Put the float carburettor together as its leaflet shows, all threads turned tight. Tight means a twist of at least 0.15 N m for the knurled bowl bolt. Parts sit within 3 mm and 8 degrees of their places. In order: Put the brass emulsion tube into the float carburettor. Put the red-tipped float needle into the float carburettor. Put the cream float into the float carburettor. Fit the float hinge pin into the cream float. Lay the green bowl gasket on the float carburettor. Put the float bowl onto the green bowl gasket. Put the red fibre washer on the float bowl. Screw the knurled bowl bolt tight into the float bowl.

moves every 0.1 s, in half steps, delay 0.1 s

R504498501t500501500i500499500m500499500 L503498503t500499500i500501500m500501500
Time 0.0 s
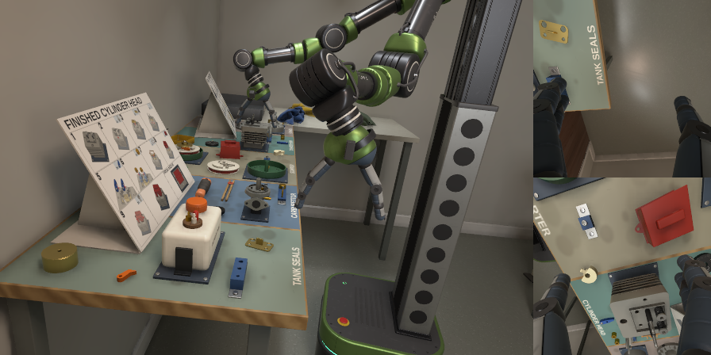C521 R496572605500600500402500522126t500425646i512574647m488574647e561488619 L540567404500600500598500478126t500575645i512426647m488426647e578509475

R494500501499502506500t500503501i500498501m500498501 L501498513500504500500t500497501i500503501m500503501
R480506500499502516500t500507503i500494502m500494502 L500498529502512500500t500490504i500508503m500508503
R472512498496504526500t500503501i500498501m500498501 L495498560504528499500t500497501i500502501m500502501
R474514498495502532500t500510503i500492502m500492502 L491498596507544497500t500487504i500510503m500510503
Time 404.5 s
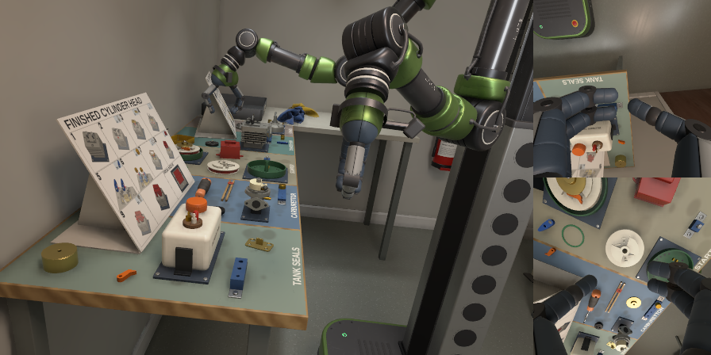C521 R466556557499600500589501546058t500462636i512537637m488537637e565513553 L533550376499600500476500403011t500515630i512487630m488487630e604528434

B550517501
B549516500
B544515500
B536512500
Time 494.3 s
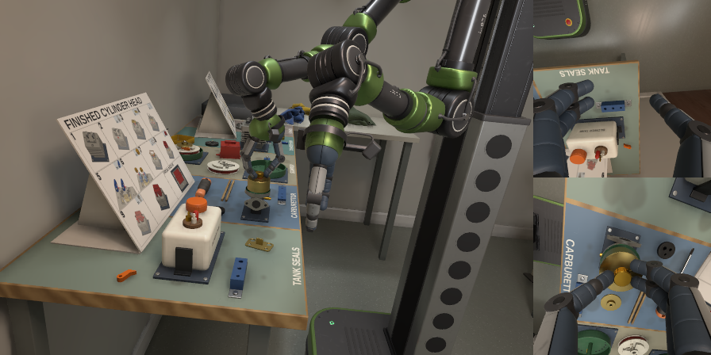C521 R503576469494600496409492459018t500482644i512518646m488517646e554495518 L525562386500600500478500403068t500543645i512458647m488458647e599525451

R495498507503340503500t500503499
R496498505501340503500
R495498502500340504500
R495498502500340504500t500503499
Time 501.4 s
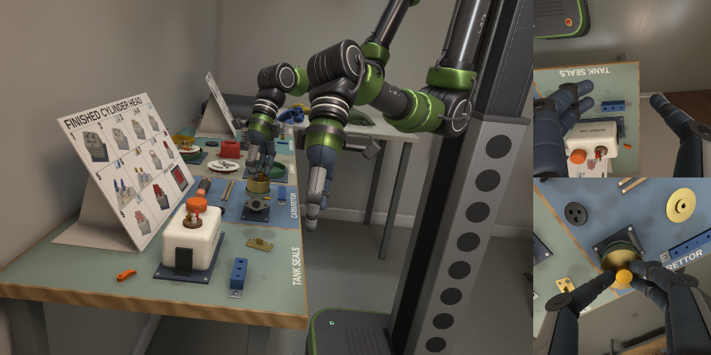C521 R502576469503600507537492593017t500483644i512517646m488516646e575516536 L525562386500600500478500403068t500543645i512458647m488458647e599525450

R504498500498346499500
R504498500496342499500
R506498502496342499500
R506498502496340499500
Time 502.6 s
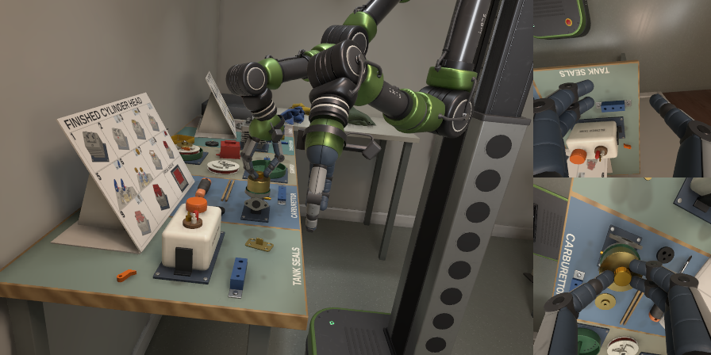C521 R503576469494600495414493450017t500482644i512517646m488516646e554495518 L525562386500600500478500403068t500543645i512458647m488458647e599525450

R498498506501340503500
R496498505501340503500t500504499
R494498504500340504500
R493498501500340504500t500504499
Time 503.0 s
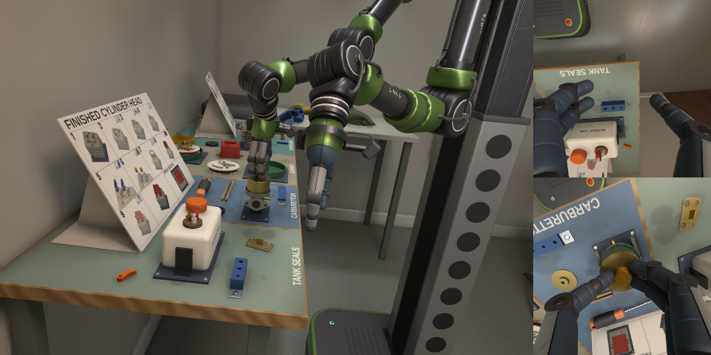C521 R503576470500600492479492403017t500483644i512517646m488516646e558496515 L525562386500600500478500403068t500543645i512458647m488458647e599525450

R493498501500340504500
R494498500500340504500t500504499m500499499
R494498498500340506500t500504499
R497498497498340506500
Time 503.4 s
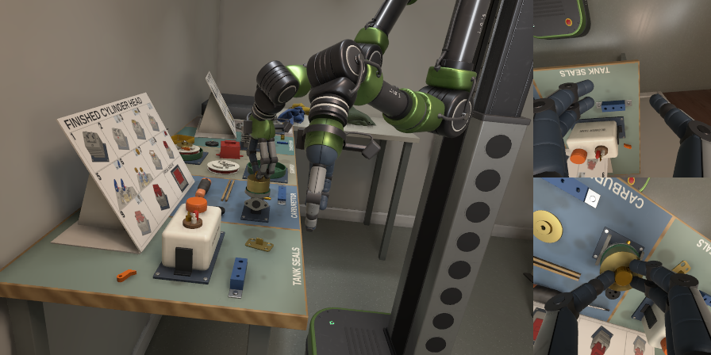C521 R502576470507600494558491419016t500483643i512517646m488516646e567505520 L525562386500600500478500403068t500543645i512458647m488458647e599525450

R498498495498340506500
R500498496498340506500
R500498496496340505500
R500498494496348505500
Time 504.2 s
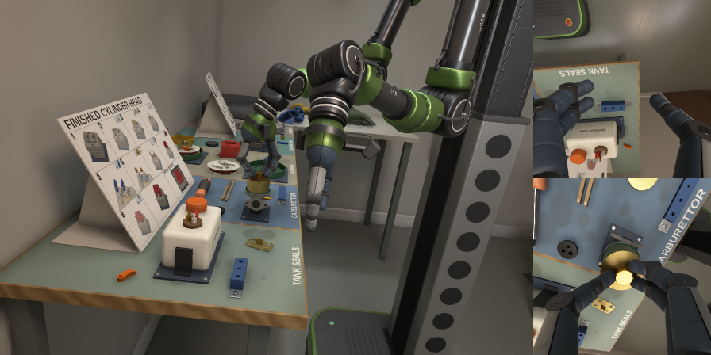C521 R502576470507600504589492545016t500483644i512516647m488517646e577516534 L525562386500600500478500403068t500543645i512458647m488458647e599525450

Rt500519491i500485493m500484494
R500498500497506501500t500520490i500484493m500484493
R501496503497542501500t500520491i500484494
R503496503498584499500t500517493i500485495m500486495
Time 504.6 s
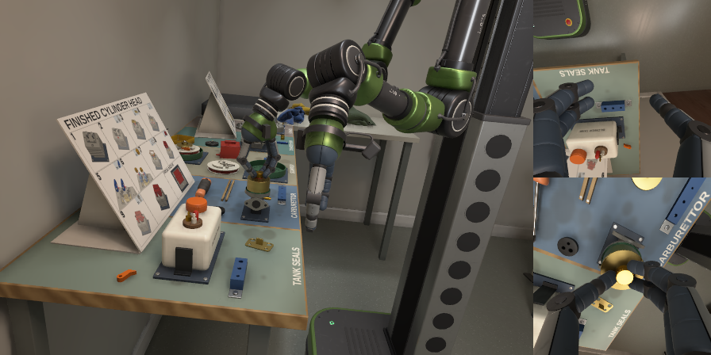C521 R502577469507600504588492546011t500486643i512514645m488514645e577516534 L525562386500600500478500403068t500543645i512458647m488458647e599525450

R503496503500618500500t500512496i500489497m500490497
R503496503500636500500t500514494i500489496m500489496
R503498503501644503500t500517492i500487495m500488495
R503498503501648503500t500519491i500486494m500487494
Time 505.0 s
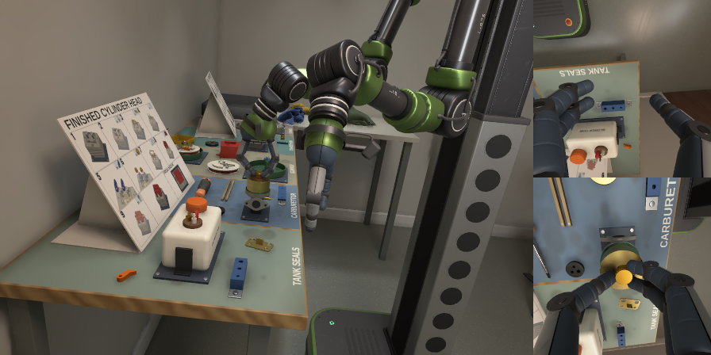C521 R502576470509600499599491490012t500485644i512514646m488513645e576514531 L525562386500600500478500403068t500543645i512458647m488458647e599525450

R503498503501648503500
R504498501502648501500
R504498501502648501500
R506496500503648499500
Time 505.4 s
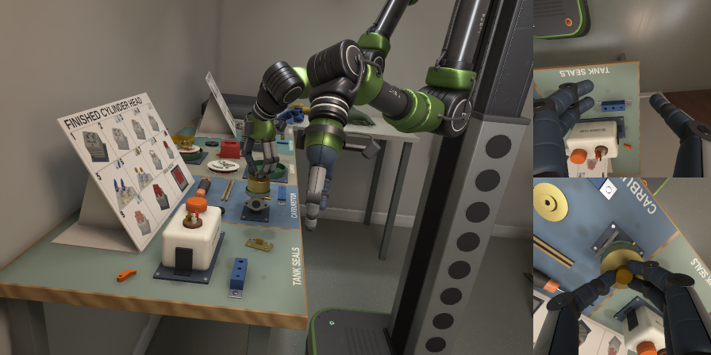C521 R502577470505600493564492423011t500485643i512514646m488513645e571509524 L525562386500600499478499403068t500543645i512458647m488458647e599525451

R506496500503648499500
R504496500503648499500
R505496498501648498500
R505496498501640498500
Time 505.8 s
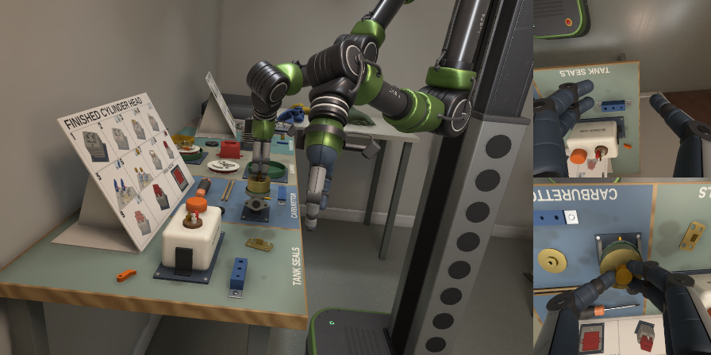C521 R502577470499600492491492401011t500485643i512513646m488513645e562500517 L525562386500600499478499403068t500543645i512458647m488458647e599525450

R504496500501604498500
R503496499501562498500
Rt500520491i500486494m500487495
hold
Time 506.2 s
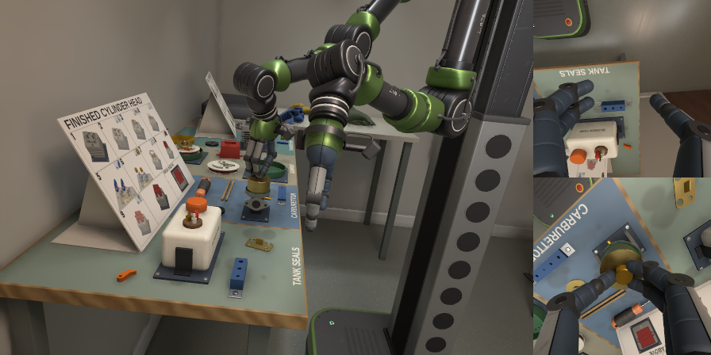C521 R503577470496600495442493418011t500485643i512513645m488513645e556494515 L525562386500600500478500403068t500543645i512458647m488458647e599525450

hold
hold
R501496496497544501500
R501496496497588501500
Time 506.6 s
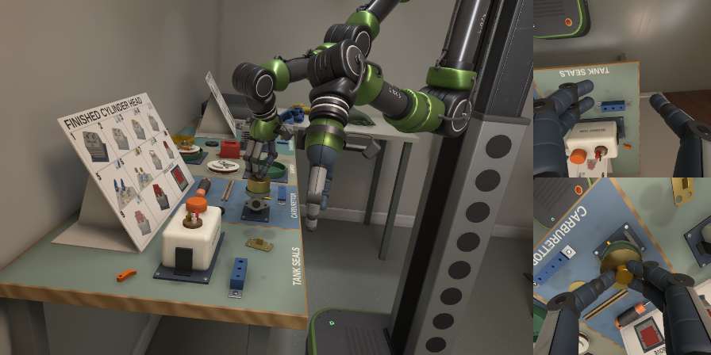C521 R503577470496600495440494420011t500485643i512513645m488513645e556494515 L525562386500600500478500403068t500543645i512458647m488458647e599525450

R502496494498624499500
R502496494498640499500
R502496494498646499500t500519491
R500496496498650499500
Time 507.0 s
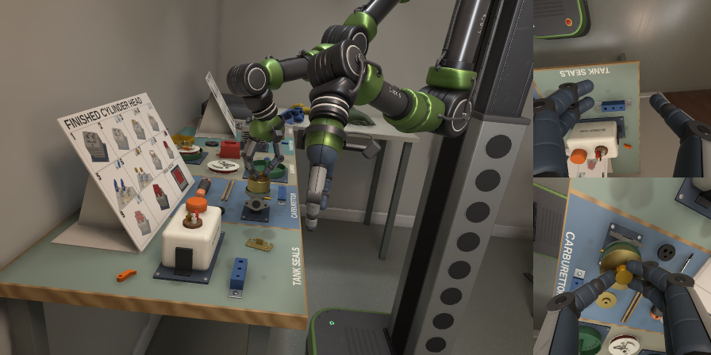C521 R503577470493600498405493469011t500485643i512513645m488513645e554495518 L525562386500600500478500403068t500543645i512458647m488458647e599525450

R500496496498650499500
R500496496496650499500
R498496495496650499500
R497496497496650500500
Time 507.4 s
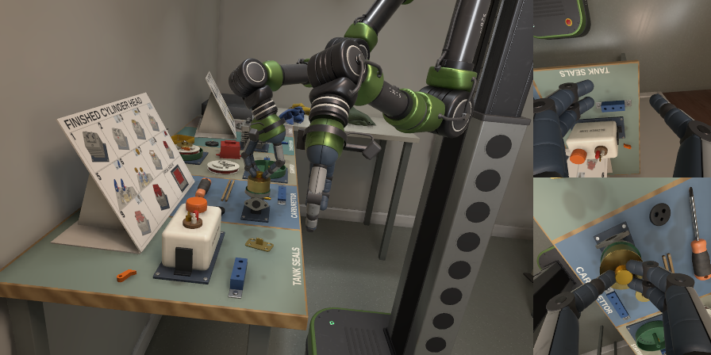C521 R503577470493600505411492544011t500485643i512513645m488513645e558502525 L525562386500600500478500403068t500543645i512458647m488458647e599525450

R497496497496650500500
R496496499497650501500
R496496499497650501500
R496496500497650501500t500518492i500487495
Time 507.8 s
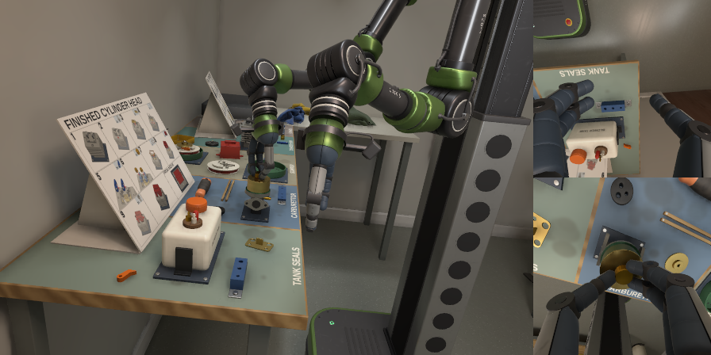C521 R503577469498600508468492594011t500485643i512513645m488513645e566510532 L525562386500600500478500403068t500543645i512458647m488458647e599525450

R497496501497650503500
R497496501497644503500
R497496501497606503500
R500496500497564503500
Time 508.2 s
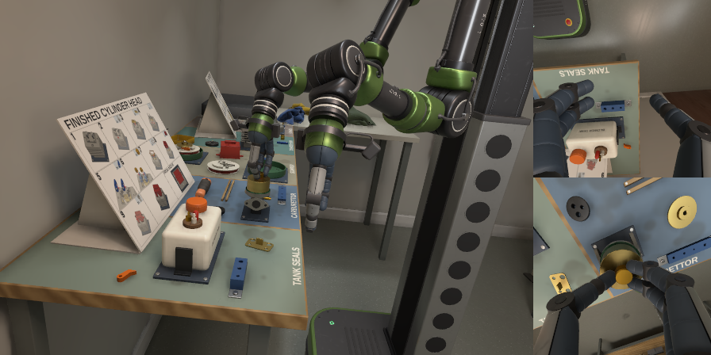C521 R502577469505600508543491590011t500485643i512514646m488513645e574515536 L525562385500600500478500403068t500543645i512458647m488458647e599525450

R500496500
Rt500512495i500491497m500491497
Rt500511496i500492497m500492497
R500496500499500502500
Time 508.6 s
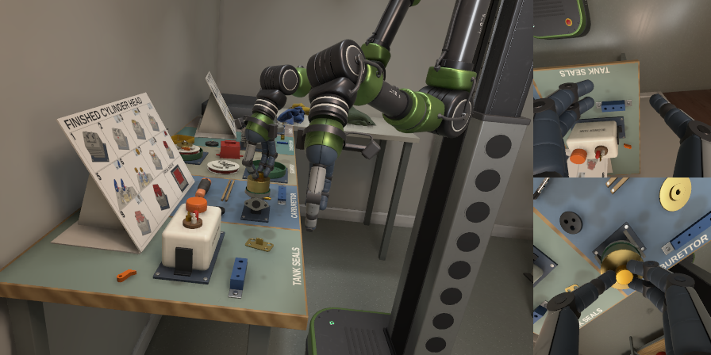C521 R502577469505600506560493580012t500485643i512514646m488513646e576516536 L525562386500600500478500403068t500543645i512458647m488458647e599525450

Ri500492497
Rt500508497i500494498m500494498
Rt500502499i500498499m500498499
Rt500499500i500501500m500501500
Rt500497500i500501500m500501500
Ri500501500m500501500
hold
R503498503500492500500t500501500
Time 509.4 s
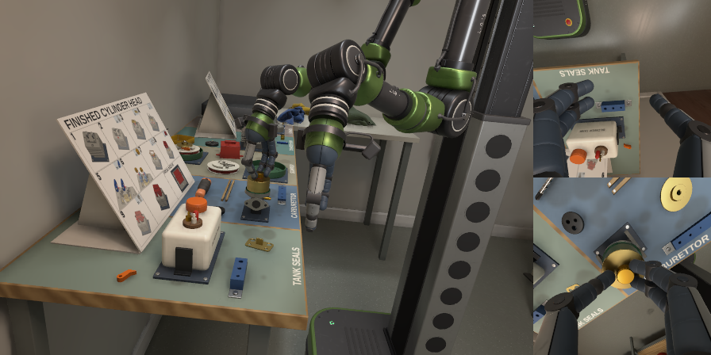C521 R502576469504600505560493580017t500483644i512517647m488517646e576516536 L525562386500600500478500403068t500543645i512458647m488458647e599525450

R506498502500454500500t500501500
R506498502500408500500i500499499m500499499
R504500501500372500500
R504498501500352500500
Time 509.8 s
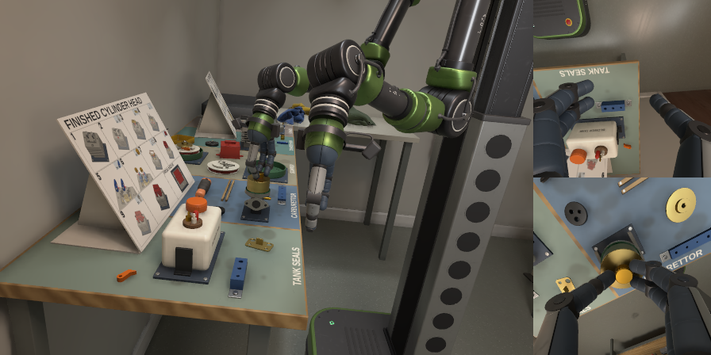C521 R502576469503600507537492593017t500483644i512517646m488516646e575516536 L525562386500600500478500403068t500543645i512458647m488458647e599525450

R504498500498344499500
R504498500498342499500
R504498501496342499500
R504498501496342499500
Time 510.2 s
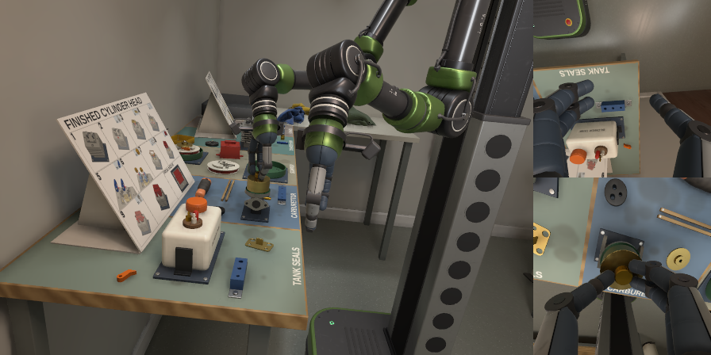C521 R502576469497600508458491590017t500483644i512516646m488516646e567511533 L525562386500600500478500403068t500543645i512458647m488458647e599525450

R505498504496342499500t500502499
R505498504499342497500
R507498505501342498500
R504498506501342498500m500500501
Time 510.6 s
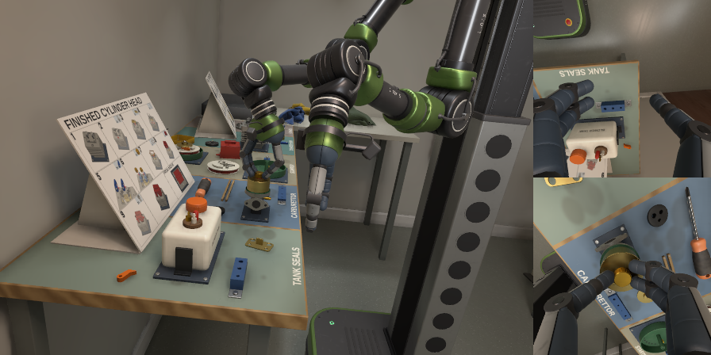C521 R502576469492600502405492530017t500483644i512516646m488517646e558503526 L525562385500600500478500403068t500543645i512458647m488458647e599525450

R503498508501342498500
R501498507501340498500t500503500
R499498508502340501500
R499498508502340501500
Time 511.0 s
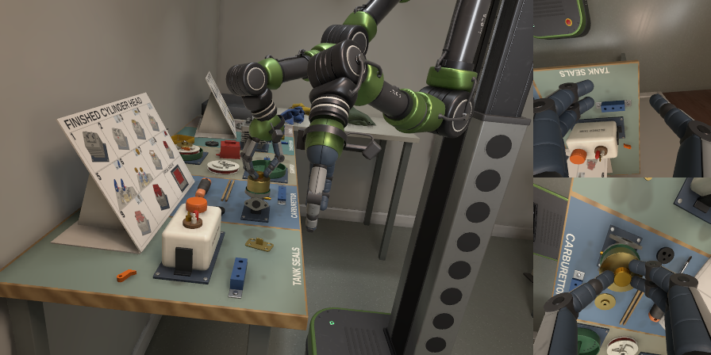C521 R503576469494600495414493449017t500482644i512516646m488517647e554494518 L525562386500600500478500403068t500543645i512458647m488458647e599525451

R497498507501342503500t500504499m500500499
R496498505501342503500
R495498502501340503500
R496498500500340504500
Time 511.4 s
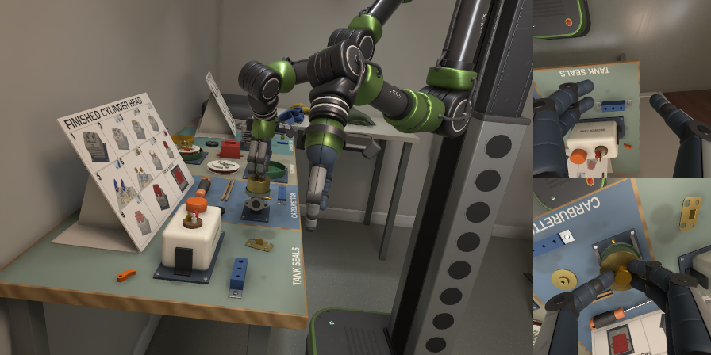C521 R503576470500600492479492402016t500483644i512516646m488517646e558496515 L525562386500600500478500403068t500543645i512458647m488458647e599525450

R494498500500340504500t500504499
R494498498500340504500
R495498496500340504500
R495498496498338506500
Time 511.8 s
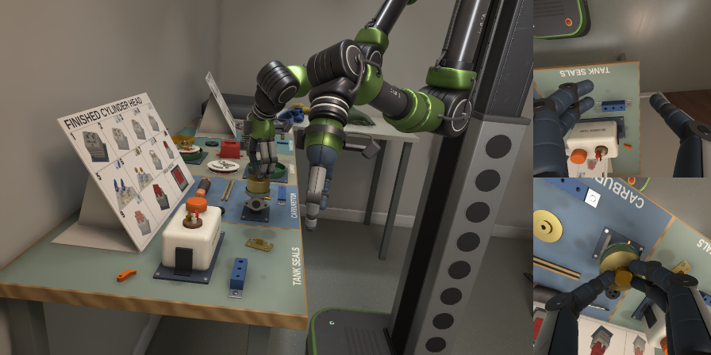C521 R502576470506600494558492419016t500483644i512516646m488517646e567505520 L525562386500600500478500403068t500543645i512458647m488458647e599525450

R498498495498338506500
R500498496496340505500
R500498496496340505500
R500498496496348505500
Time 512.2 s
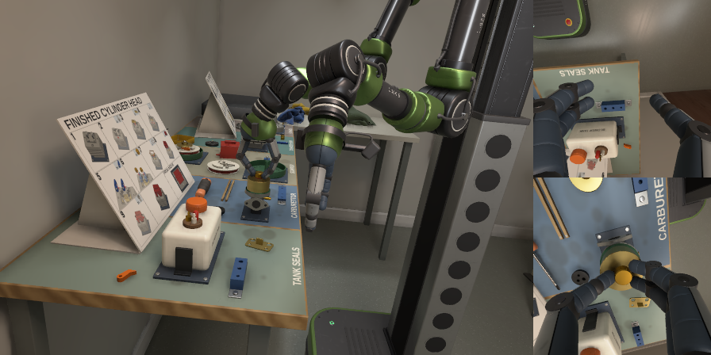C521 R502576470509600501599491490016t500484644i512516646m488517646e574513528 L525562386500600500478500403068t500543645i512458647m488458647e599525450

R500498496496388505500
R500498496496434505500t500498501i500498501m500498501
Rt500501500i500498500m500498500
Rt500510496i500491497m500491497
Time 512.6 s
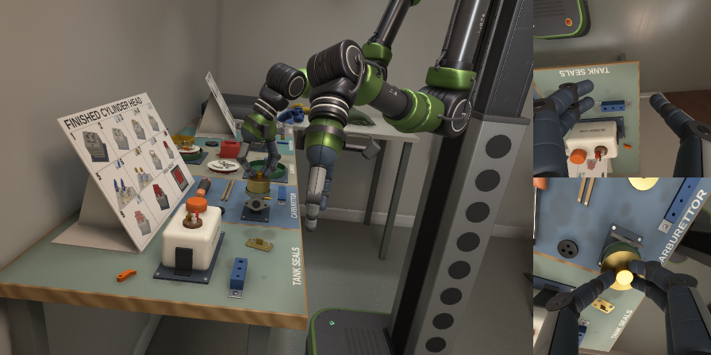C521 R502576469507600505589492546016t500484644i512516646m488517646e577516534 L525562386500600500478500403068t500543645i512458647m488458647e599525450

Rt500519491i500484493m500485493
R502498501497506501500t500515494i500488495m500489496
R501496503498546499500i500488496
R503496503498590499500i500487495m500489496
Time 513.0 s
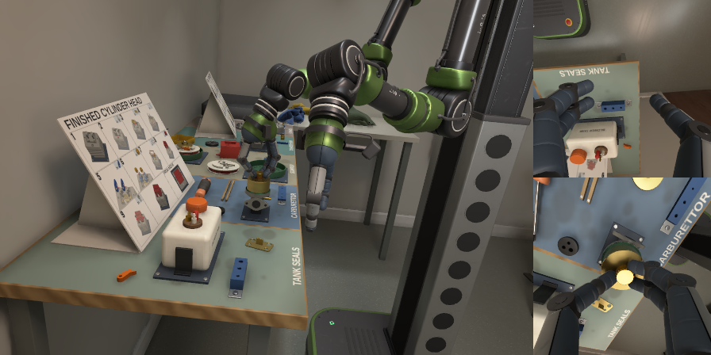C521 R502577469506600504588493547012t500486643i512515646m488514645e577516534 L525562386500600500478500403068t500543645i512458647m488458647e599525450

R503496503500628500500t500514494
R503498503499648502500t500517492i500486494m500487495
R503498503501656503500t500519491i500484494m500486495
R503498503501660503500t500520490i500484493m500486494
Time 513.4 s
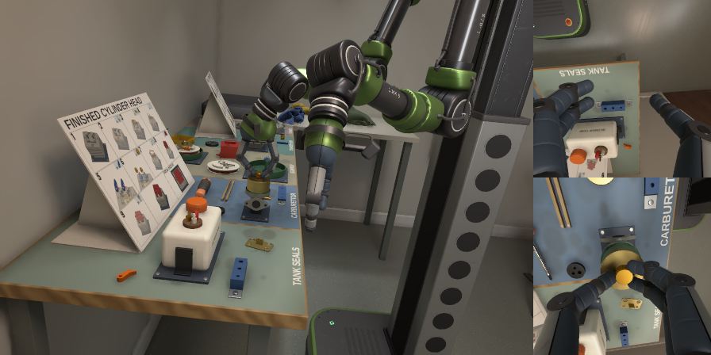C521 R502577470508600498599491486011t500486643i512514646m488513645e576514531 L525562386500600500478500403068t500543645i512458647m488458647e599525450

R506496502502660501500
R506496502502660501500t500519491
R506496500502660501500
R506496500503660499500
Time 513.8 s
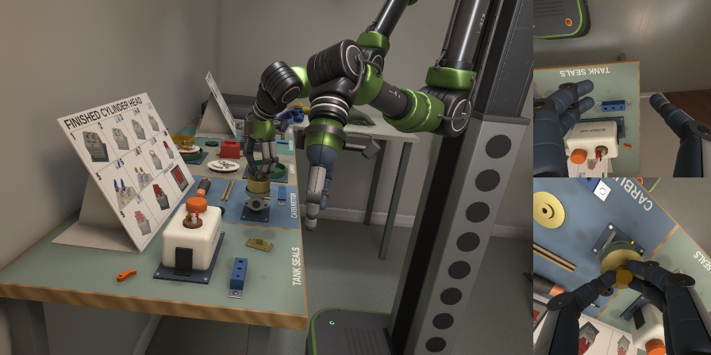C521 R502577470504600493555491417011t500486643i512514646m488513645e570508523 L525562386500600499478499403068t500543645i512458647m488458647e599525451

R505496498503660499500
R505496498503658499500
R505496498501658498500
R503496497501660498500
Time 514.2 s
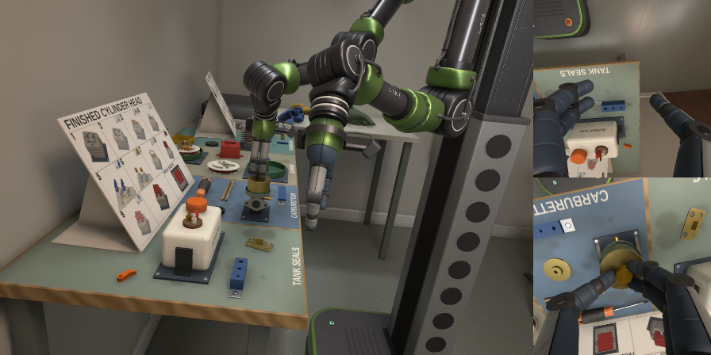C521 R502577470497600493476492403011t500485643i512513645m488513645e561498516 L525562386500600499478499403068t500543645i512458647m488458647e599525450

R503496497499660497500
R504496495499660497500
R502496494499660497500
R500496494499660497500
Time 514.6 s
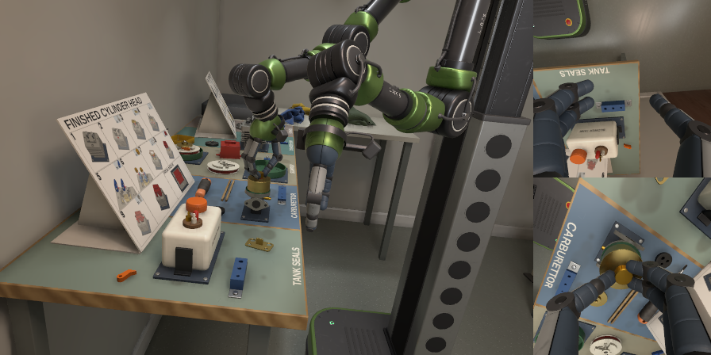C521 R503577470493600497412492453011t500485643i512513645m488513645e555494517 L525562386500600500478500403068t500543645i512458647m488458647e599525450

R500496494496660499500
R500496496496660499500
R498496495496660499500
R498496495496660499500
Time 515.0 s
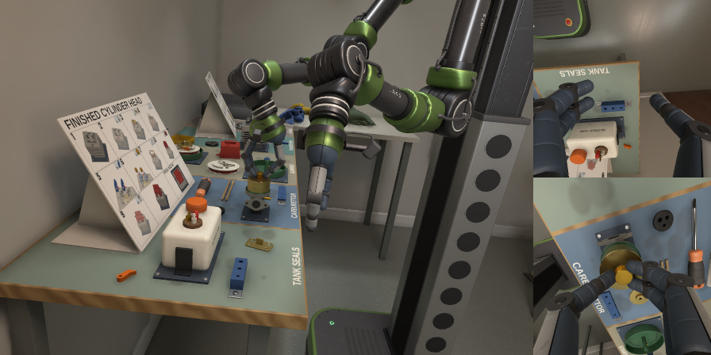C521 R503577470493600504406492534011t500485643i512513645m488513645e557501524 L525562386500600500478500403068t500543645i512458647m488458647e599525450

R497496497496660500500
R497496497497660501500
R496496499497662501500
R496496499497662501500
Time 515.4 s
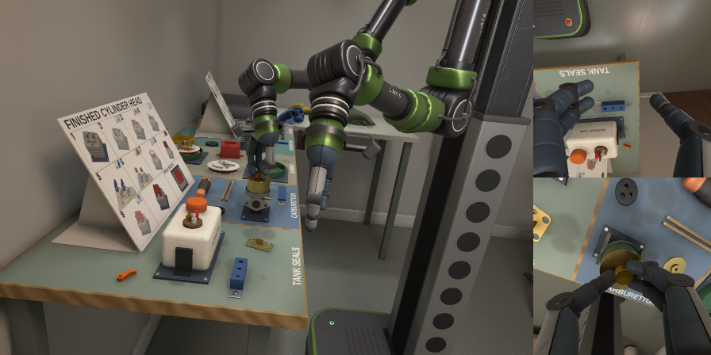C521 R503577469498600508462492592011t500485643i512513645m488513645e565510531 L525562386500600500478500403068t500543645i512458647m488458647e599525450

R496496500497660503500
R497496501497652503500
R498496499496612505500
hold
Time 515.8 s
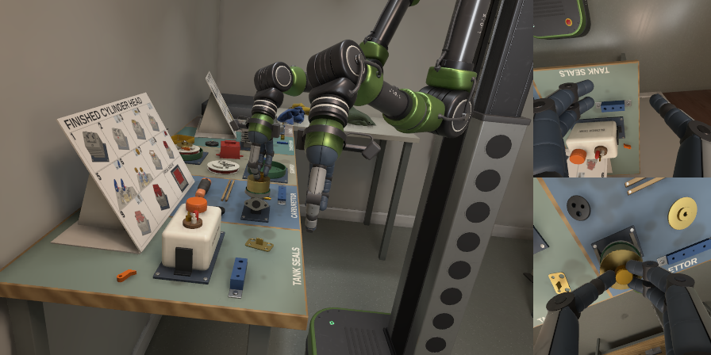C521 R502577469504600508542491590011t500485643i512513645m488513645e574515535 L525562385500600500478500403068t500543645i512458647m488458647e599525450

R500496500497530503500
hold
hold
hold
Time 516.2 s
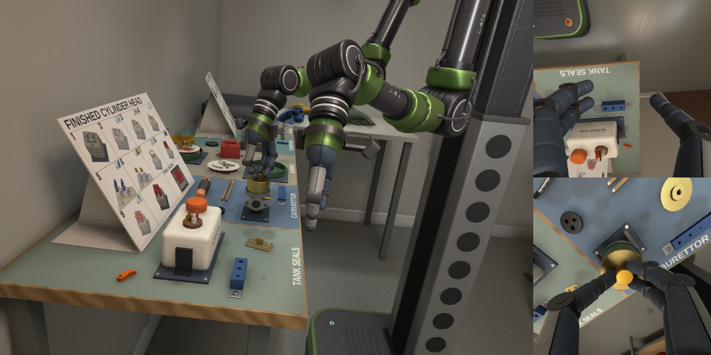C521 R502577469505600505559493580011t500486643i512514645m488514645e576516536 L525562386500600500478500403068t500543645i512458647m488458647e599525450

hold
Rt500514494i500488496m500489496
Rt500505498i500496499m500496499
Rt500499500i500501500m500501500
Rt500498500i500501500m500502500
R502496501
Ri500500499
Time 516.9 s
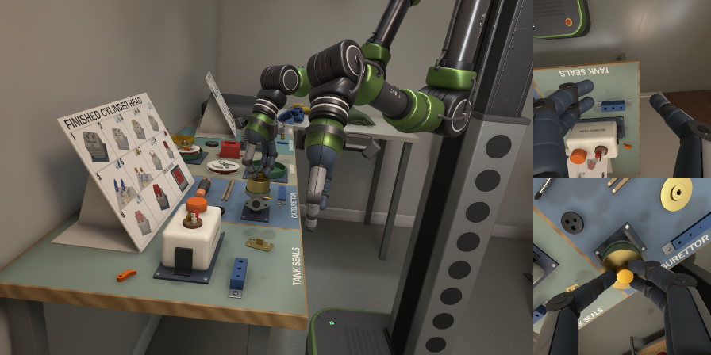C521 R502576469504600505560493580016t500484643i512516646m488517646e576516536 L525562386500600500478500403068t500543645i512458647m488458647e599525450

Rm500499499
Rt500501500i500499499
Rm500498499
Ri500498499
hold
Rm500498499
Ri500498499
Rt500496500i500502499m500502499
Rt500492501i500506500m500506500
Rt500491502i500507501m500508501
Ri500506501
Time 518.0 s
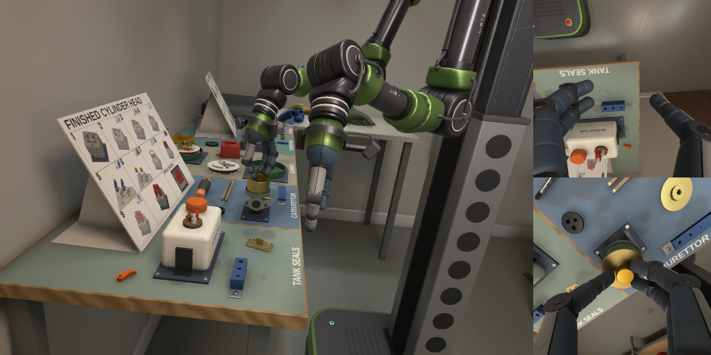C521 R502576469504600505560494580021t500481644i512519645m488519645e576516536 L525562386500600500478500403068t500543645i512458647m488458647e599525450

R503498503502492501500i500503501m500503501
R503498503502454501500
R506500502502408501500
R504498501500372500500
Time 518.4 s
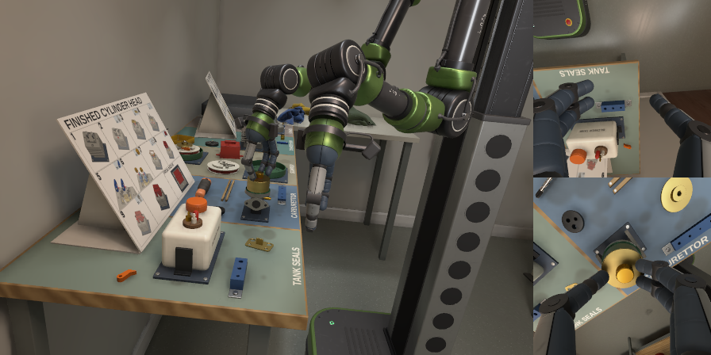C521 R502576469504600506555493583033t500475645i512524646m488524646e576516536 L525562386500600500478500403068t500543645i512458647m488458647e599525450

R504498500498352499500
R504498501498344499500
R504498500496342499500
R504498501496342499500
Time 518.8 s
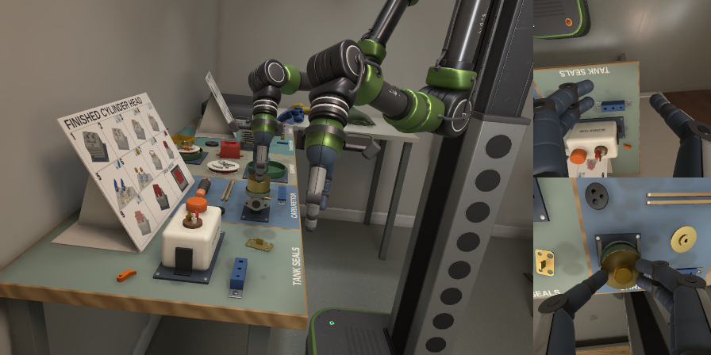C521 R502576469499600508488492599034t500474645i512525646m488524646e570513534 L525562386500600500478500403068t500543645i512458647m488458647e599525450

R504498501496342499500
R506498502498342499500
R505498504498340499500
R505498504501340498500t500502500
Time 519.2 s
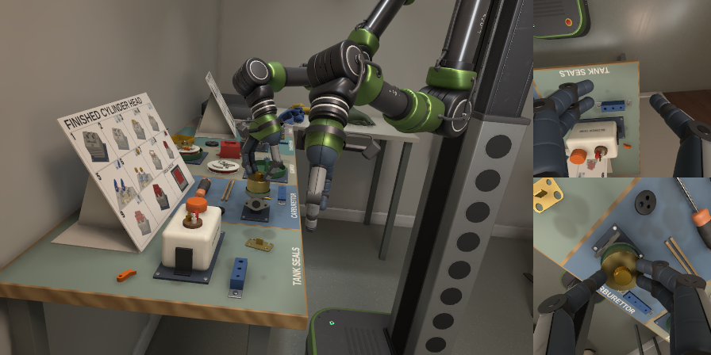C521 R502576469493600504419492558035t500473646i512525646m488524646e561505528 L525562386500600500478500403068t500543645i512458647m488458647e599525450

R504498506501342498500
R503498508503342499500t500503500
R503498508503342499500
R501498507502342501500t500504499
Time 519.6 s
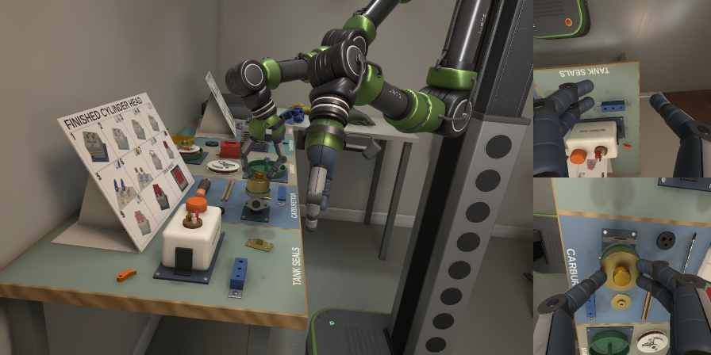C521 R503576469493600498403492478035t500473646i512525646m488524646e554496519 L525562386500600500478500403068t500543645i512458647m488458647e599525450

R500498506502342501500
R499498504502340501500t500504499
R497498501501340503500t500504499
R496498500501340503500
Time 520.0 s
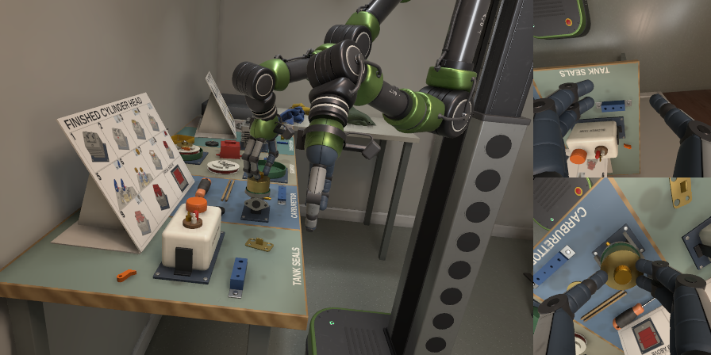C521 R503576470497600493451493413034t500473646i512525646m488524646e557495515 L525562386500600500478500403068t500543645i512458647m488458647e599525451

R497498501499340502500
R496498500499340504500t500505499
R496498499499340504500
R497498497499340504500
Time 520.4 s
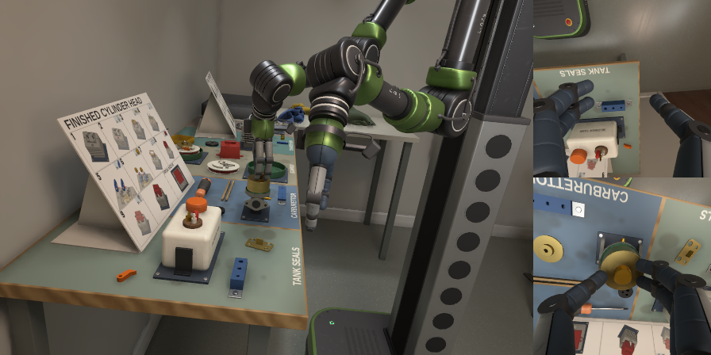C521 R502576470504600493531492405034t500473645i512525646m488524646e565503518 L525562386500600500478500403068t500543645i512458647m488458647e599525450

R499498497499340504500
R500498496498340506500
R501498496496340505500
R501498496496340505500t500505500
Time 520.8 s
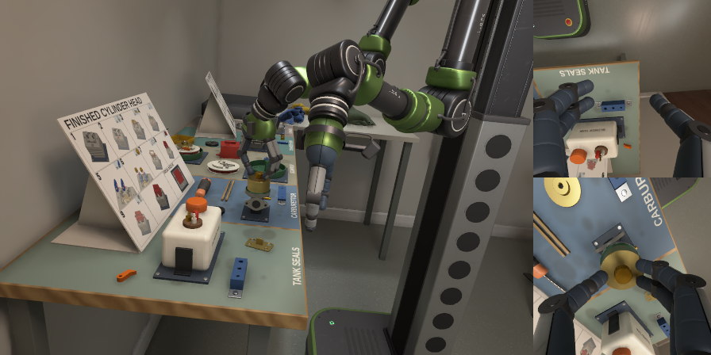C521 R502576470509600497586491450034t500474645i512525646m488524646e573511526 L525562386500600500478500403068t500543645i512458647m488458647e599525450

R501498496496348505500
R500498496494386504500
R500498496494432504500
Rt500505499
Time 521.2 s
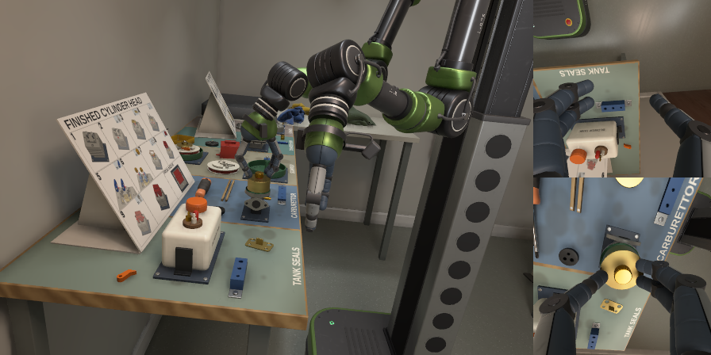C521 R502576470508600504593491536033t500474646i512525646m488524646e577515533 L525562386500600500478500403068t500543645i512458647m488458647e599525450

hold
Rt500503499
hold
Rt500502499
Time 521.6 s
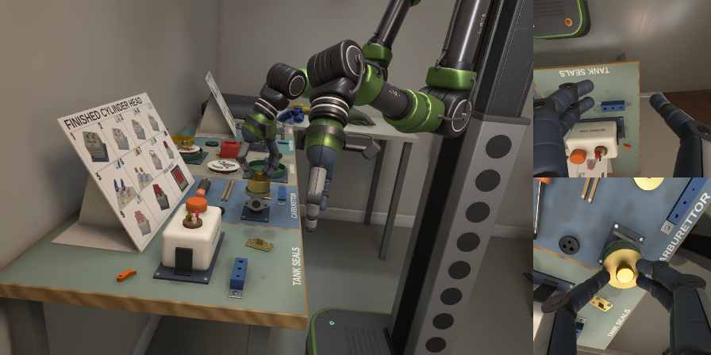C521 R502576469506600504587493548031t500477646i512525646m488524646e577516535 L525562386500600500478500403068t500543645i512458647m488458647e599525450

Rt500501499
hold
Rt500500499
Ri500496500m500496500
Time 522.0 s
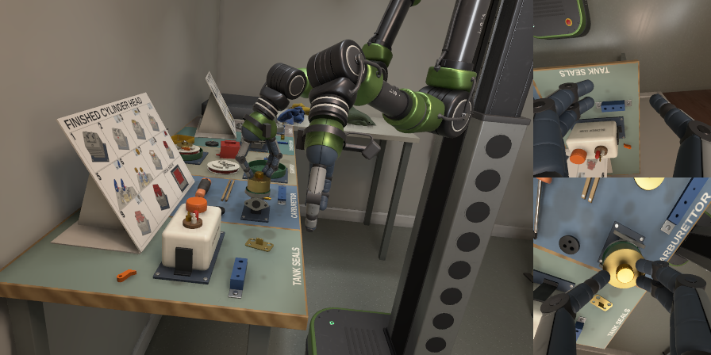C521 R502576469506600503587493548031t500477645i512525646m488524646e577516535 L525562386500600500478500403068t500543645i512458647m488458647e599525450

Rt500499500i500495500m500495500
R503500503t500499501i500499500m500499500
Rt500508498i500495498m500495498
Rt500502501i500498500m500499500
